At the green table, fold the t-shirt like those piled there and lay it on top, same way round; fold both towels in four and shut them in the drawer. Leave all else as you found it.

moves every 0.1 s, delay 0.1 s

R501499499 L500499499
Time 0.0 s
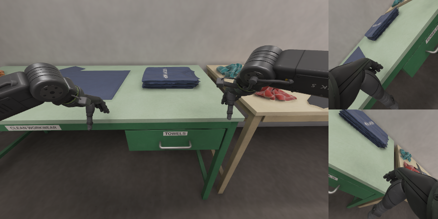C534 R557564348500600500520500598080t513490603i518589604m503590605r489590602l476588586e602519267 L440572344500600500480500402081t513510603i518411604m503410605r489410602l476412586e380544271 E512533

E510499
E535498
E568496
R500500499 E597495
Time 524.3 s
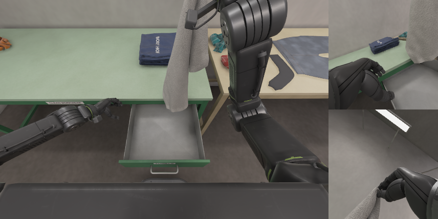C557 R520517353483537591493407537000t512531605i519544606m504544608r489539602l477540592e566588302 L448627329547588512493517402050t513492604i518429605m503430605r490429602l478430593e377575246 E500557

hold
hold
hold
hold
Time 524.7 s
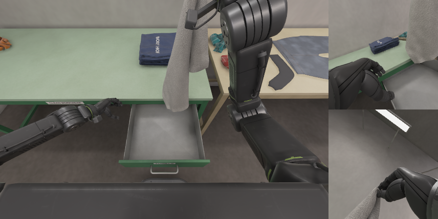C557 R520517353483537591493407537000t512531605i519544606m504544608r489539602l477540592e566588302 L448627329547588512493517402050t513492604i518429605m503430605r490429602l478430593e377575246 E500557

hold
hold
hold
hold
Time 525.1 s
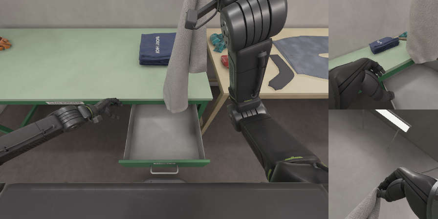C557 R520517353483537591493407537000t512531605i519544606m504544608r489539602l477540592e566588302 L448627329547588512493517402050t513492604i518429605m503430605r490429602l478430593e377575246 E500557

hold
hold
hold
hold
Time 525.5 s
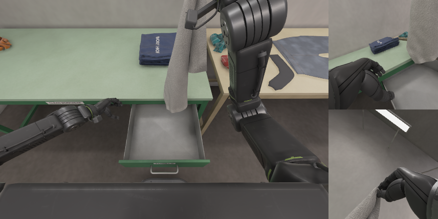C557 R520517353483537591493407537000t512531605i519544606m504544608r489539602l477540592e566588302 L448627329547588512493517402050t513492604i518429605m503430605r490429602l478430593e377575246 E500557

hold
hold
hold
hold
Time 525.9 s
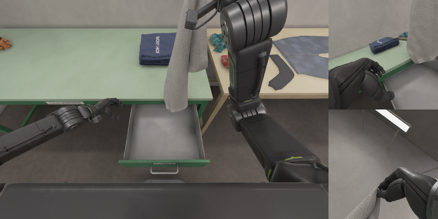C557 R520517353483537591493407537000t512531605i519544606m504544608r489539602l477540592e566588302 L448627329547588512493517402050t513492604i518429605m503430605r490429602l478430593e377575246 E500557

hold
hold
hold
hold
